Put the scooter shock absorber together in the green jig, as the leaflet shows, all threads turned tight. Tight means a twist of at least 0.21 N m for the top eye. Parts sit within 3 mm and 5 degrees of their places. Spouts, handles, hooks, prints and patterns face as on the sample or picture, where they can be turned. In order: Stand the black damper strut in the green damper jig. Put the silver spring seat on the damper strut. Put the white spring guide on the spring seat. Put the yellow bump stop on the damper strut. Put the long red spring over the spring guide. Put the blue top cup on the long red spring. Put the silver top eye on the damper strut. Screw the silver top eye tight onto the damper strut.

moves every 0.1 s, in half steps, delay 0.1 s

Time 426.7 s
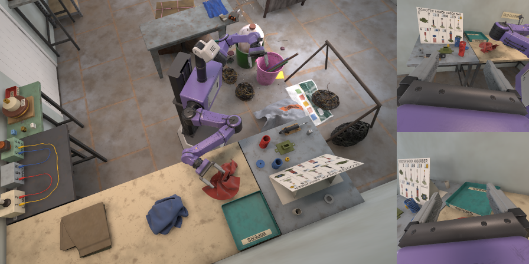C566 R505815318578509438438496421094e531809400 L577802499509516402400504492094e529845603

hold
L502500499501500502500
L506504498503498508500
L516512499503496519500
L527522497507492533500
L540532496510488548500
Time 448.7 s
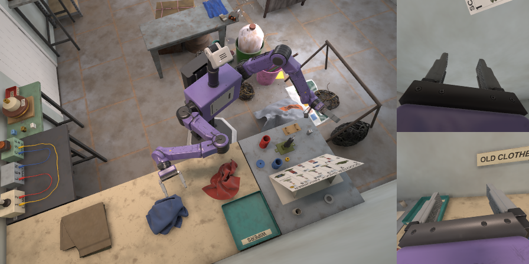C566 R450794299544509411410496456094e509788362 L674802397555496416560571536060e592744469

L527598690642510449500e451478480
L526562687622508458500e457482483
L521534668600504467500e463488484
L518514635575502478500e470492488
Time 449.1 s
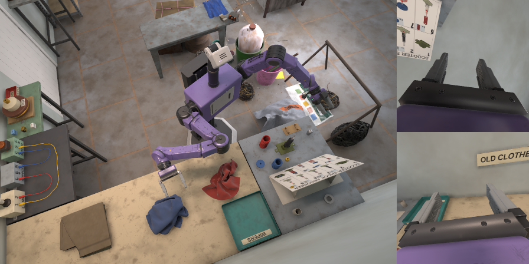C566 R450794299544509411410496456094e509788362 L678822428557548434577497564060e584740466

L511504593549502485500
L506500548526500492500
hold
hold
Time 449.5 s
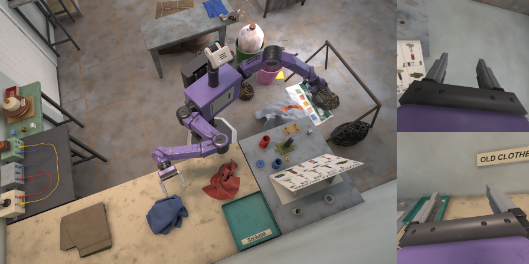C566 R450794299544509411410496456094e509788362 L680824448562562453576466555060e580739465

hold
hold
L500500500
L500502507504502500500
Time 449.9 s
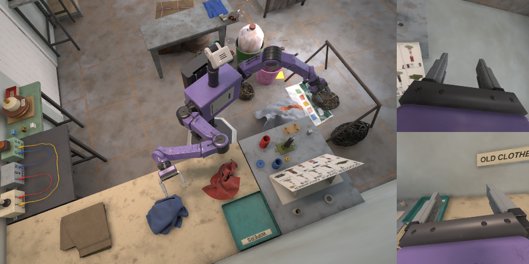C566 R450794299544509411410496456094e509788362 L681824448563563454575465555060e579739464

L501508529515502498500
L503514572537506497500
L503518629564508495500
L502512684590512494500
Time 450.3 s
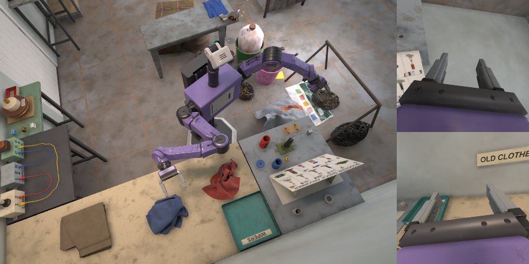C566 R450794299544509411410496456094e509788362 L681826455563567461576457548060e579739463

L494492728614514495500
L483458757629518500500
L468416767638518505500
L456376755636516511500e489528446
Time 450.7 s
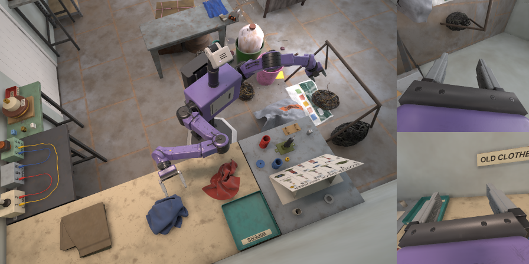C566 R450794299544509411410496456094e509788362 L680823495563578506578437503060e579742458

L445350724631512517500e486528449
L441340684617510520500e488526455
L443352639598506520500e490528459
L454380594574502517500e492524467
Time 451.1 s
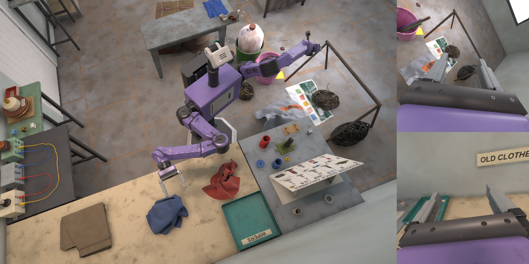C566 R450794299544509411410496456094e509788362 L670798533559560554581462455060e576746450

L469420554548500510500e496518476
L484460526
hold
hold
